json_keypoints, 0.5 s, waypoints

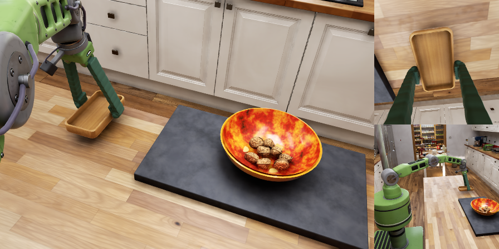R 861 326 65, 24 -2 -97, -1 100 -2, 95. Camera 229 -148 670, 71 24 -66, 35 -94 4
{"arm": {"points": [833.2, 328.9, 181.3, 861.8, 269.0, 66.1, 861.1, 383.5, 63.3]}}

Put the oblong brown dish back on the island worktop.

{"arm": {"points": [834.8, 329.8, 146.3, 866.1, 277.1, 30.6, 865.9, 382.1, 30.3]}}
